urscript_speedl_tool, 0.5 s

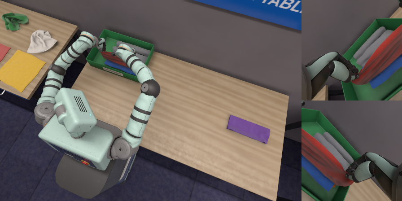R -125 942 640, -2 100 -5, 37 6 93, 0, tips 12 31 104, 17 40 105, 3 40 105. L -317 943 714, -2 100 -5, -36 -6 -93, 0, tips 12 -28 105, 19 -38 104, 4 -40 105. Base. Camera 1122, 0 94 34, 100 0 0

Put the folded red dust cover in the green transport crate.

speedl(in_tool([-0.001, -0.053, 0.056, 0.13, 0.00, 0.00]), a=5) # right
rq_move(255) # right
set_thumb([0.000, 0.000, 0.000]) # right
set_index([0.000, 0.000, 0.000]) # right
set_middle([0.000, 0.000, 0.000]) # right
speedl(in_tool([0.001, 0.052, 0.057, -0.13, -0.01, 0.02]), a=5) # left
rq_move(255) # left
set_thumb([0.000, 0.000, 0.000]) # left
set_index([0.000, 0.000, 0.000]) # left
set_middle([0.000, 0.000, 0.000]) # left
set_base([0.000, 0.000, 0.000])
